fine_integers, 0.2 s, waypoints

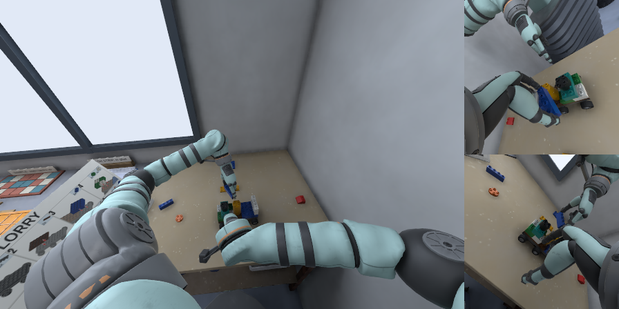R 261 230 110, 0 0 -100, 69 73 0, 50, tips 12 -3 104, 12 82 105, 5 36 62. L 381 337 126, 0 0 -100, 32 95 0, 40, tips 13 -3 105, 13 -74 106, 5 -38 53. Base. Head 40 35. Camera 105 60 623, 58 52 -63, 64 -77 -5
26073,22991,11046,11641,29166,-14,4982,1234,-335,10419,1242,8196,10504,506,3617,6201,38100,33661,12593,5079,30976,27,4021,1257,-299,10505,1299,-7405,10568,532,-3755,5267,0,0,0,6977,6115

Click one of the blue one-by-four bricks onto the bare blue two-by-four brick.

26069,22989,11042,11640,29173,-8,4995,1188,-376,10415,1272,8210,10501,507,3618,6212,38777,29268,12603,8937,30058,-17,2529,1355,-1534,10506,1374,-6178,10565,534,-3707,5297,-2,3,-3,6972,6116
